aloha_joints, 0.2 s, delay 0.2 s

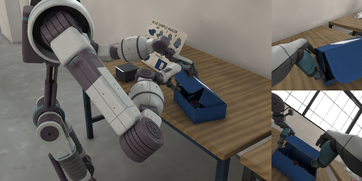R joints 44 49 -72 132 -31 -62 82, 566 -41 1009, 66 19 -72, 70 19 69, 66, tips 21 15 153, 30 101 154, 6 101 155. L joints 30 36 -27 105 39 -61 41, 680 165 900, 1 -41 -91, -100 -1 0, 62, tips 23 -2 154, 21 -114 155, 9 -54 90. Torso joints 557. Base. Camera -28 -1406 1741, 22 86 -47, 97 -26 -2
[0.521, 0.634, -0.475, 1.830, 0.687, -1.065, 0.713, 0.52, 0.023, -0.002, 0.154, 0.021, -0.114, 0.155, 0.009, -0.054, 0.090, 0.761, 0.848, -1.263, 2.301, -0.549, -1.081, 1.429, 0.55, 0.021, 0.015, 0.153, 0.030, 0.101, 0.154, 0.006, 0.101, 0.155, 0.557, 0.000, 0.000, 0.000]

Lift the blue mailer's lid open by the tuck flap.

[0.518, 0.630, -0.479, 1.825, 0.679, -1.059, 0.711, 0.51, 0.021, -0.002, 0.154, 0.021, -0.113, 0.155, 0.009, -0.054, 0.089, 0.676, 0.826, -1.248, 2.165, -0.849, -0.962, 1.613, 0.55, 0.021, 0.015, 0.153, 0.030, 0.101, 0.154, 0.006, 0.101, 0.155, 0.557, 0.000, 0.000, 0.000]
